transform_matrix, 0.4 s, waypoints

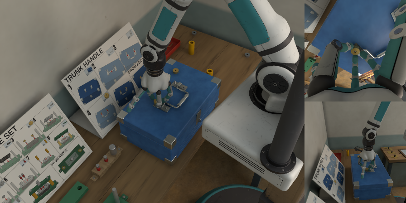R 454 103 181, 0 0 -100, -100 -1 0, 27, tips 0 -21 146, 113 -37 129, 12 17 146, -13 17 146, -112 -36 129. Base. Camera -197 744 1213, 48 -45 -75, -73 -68 -5
matrix: 0.014 -1.000 0.004 0.454 -1.000 -0.014 -0.001 0.103 0.001 -0.004 -1.000 0.181; gripper: 0.027; thumb: 0.000 -0.021 0.146; index: 0.113 -0.037 0.129; middle: 0.012 0.017 0.146; ring: -0.013 0.017 0.146; little: -0.112 -0.036 0.129
base: 0.000 0.000 0.000

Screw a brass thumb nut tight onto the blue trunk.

matrix: 0.009 -1.000 0.005 0.455 -1.000 -0.009 0.000 0.103 0.000 -0.005 -1.000 0.181; gripper: 0.019; thumb: 0.000 -0.017 0.146; middle: 0.010 0.013 0.146; ring: -0.010 0.013 0.146; little: -0.113 -0.036 0.129
